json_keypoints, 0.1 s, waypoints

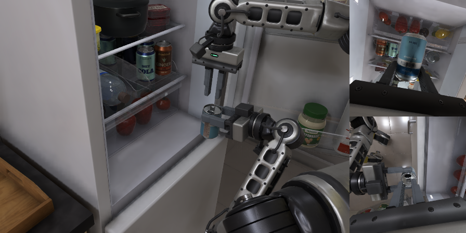R 455 82 134, -1 1 -100, 77 64 0, 18. L 463 70 60, 86 47 -17, -48 88 0, 49. Camera -142 452 521, 76 -34 -56, -38 -92 5
{"right": {"points": [456.5, 80.9, 253.7, 440.9, 69.5, 133.8, 470.1, 93.7, 133.7]}, "left": {"points": [359.5, 13.8, 81.3, 446.6, 100.8, 60.4, 479.8, 39.9, 60.4]}}

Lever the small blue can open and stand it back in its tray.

{"right": {"points": [456.3, 80.3, 253.8, 440.6, 68.9, 133.9, 469.9, 93.1, 133.8]}, "left": {"points": [358.9, 13.9, 81.3, 447.4, 98.9, 60.7, 478.5, 41.2, 60.7]}}
